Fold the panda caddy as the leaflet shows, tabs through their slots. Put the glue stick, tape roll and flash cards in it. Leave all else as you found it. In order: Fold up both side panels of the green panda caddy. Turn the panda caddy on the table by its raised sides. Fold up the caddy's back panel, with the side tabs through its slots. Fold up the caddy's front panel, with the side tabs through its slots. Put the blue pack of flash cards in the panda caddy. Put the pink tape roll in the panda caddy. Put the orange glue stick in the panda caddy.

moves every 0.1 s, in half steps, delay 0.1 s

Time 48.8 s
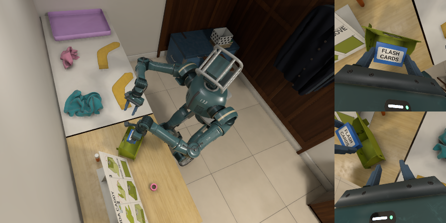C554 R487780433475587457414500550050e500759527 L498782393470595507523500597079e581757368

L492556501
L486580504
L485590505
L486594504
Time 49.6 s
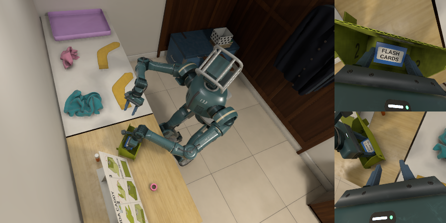C554 R487780433475587457414500550050e500759527 L493814394470595507523500597079e581772371

L500536500500500500511
L500518500
L501506502
hold
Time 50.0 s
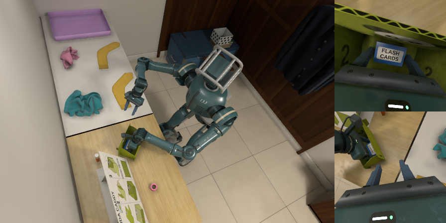C554 R487780433475587457414500550050e500759527 L493819394470595507523500597090e582774371

L500496500
L500476500
L499450498
L504432498
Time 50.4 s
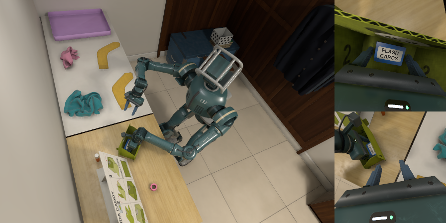C554 R487780433475587457414500550050e500759527 L493812394470595507523500597090e581772371

L509424496500500500476
L516414493
L524408485500498500500
L535416470501492502500
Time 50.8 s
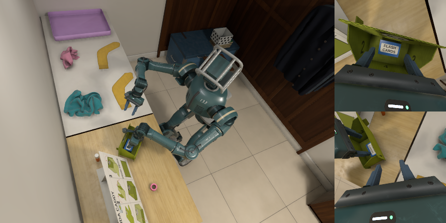C554 R487780433475587457414500550050e500759527 L496796392469595507523500597072e582764367

L546434451502484504500
L557464436500478504500
L563490424500476504500
L563514420500476504500
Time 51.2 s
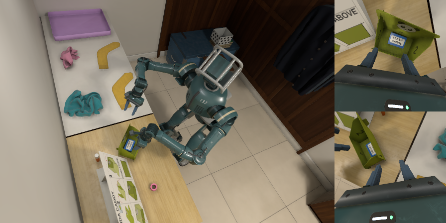C554 R487780433475587457414500550050e500760527 L508787380465594502508501600066e594762357

L561522421500476504500
L562528423500476504500
L562526423499476507500
L561526421499476507500
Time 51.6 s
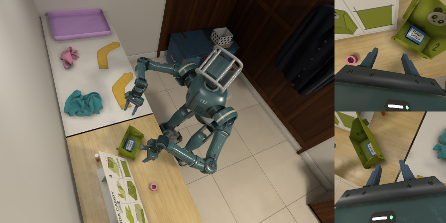C554 R487780433475587457414500550050e500760527 L523793361461592494488501599066e611766348

L561526421500476504500
L561528421500476504500
L561528421500476504500
L562526423500478504500
